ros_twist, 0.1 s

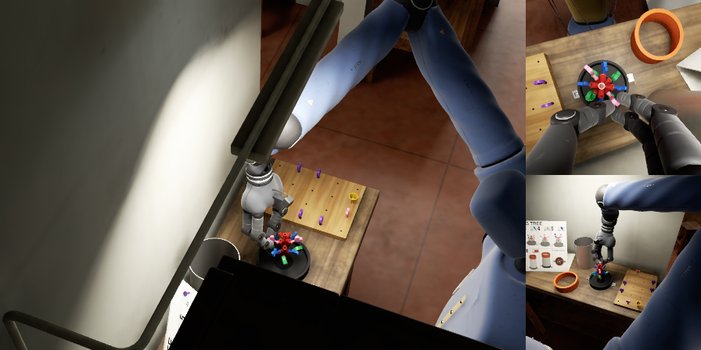R 605 48 97, -20 11 -97, 22 97 7, 0, tips 0 -9 174, 15 15 178, -15 7 175. Camera 110 1013 1655, 30 -56 -78, -87 -49 2

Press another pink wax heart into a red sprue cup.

twist: {linear: {x: 0.043, y: 0.027, z: 0.051}, angular: {x: 0.00, y: 0.00, z: 0.00}}
gripper: {position: 0.000}
thumb: {thumb_x: 0.000, thumb_y: 0.000, thumb_z: 0.000}
index: {index_x: 0.000, index_y: 0.000, index_z: 0.000}
middle: {middle_x: 0.000, middle_y: 0.000, middle_z: 0.000}
